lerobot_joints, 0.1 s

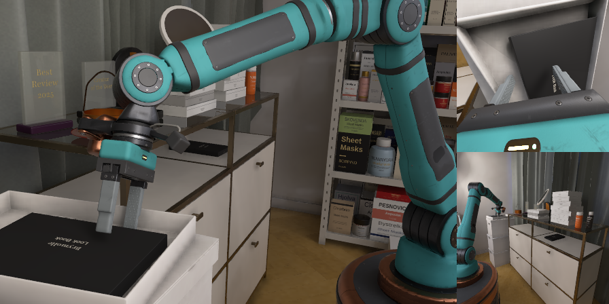R joints -50 24 85 21 56 34, 574 721 132, -5 40 -91, -11 91 41, 78. Camera 204 1258 416, 33 -91 -25, -93 -36 4
{"j1.pos": -50.3, "j2.pos": 24.1, "j3.pos": 85.0, "j4.pos": 21.1, "j5.pos": 55.8, "j6.pos": 33.7, "grip.pos": 71}

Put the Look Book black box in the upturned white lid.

{"j1.pos": -50.2, "j2.pos": 22.4, "j3.pos": 84.1, "j4.pos": 20.1, "j5.pos": 57.7, "j6.pos": 34.7, "grip.pos": 74}
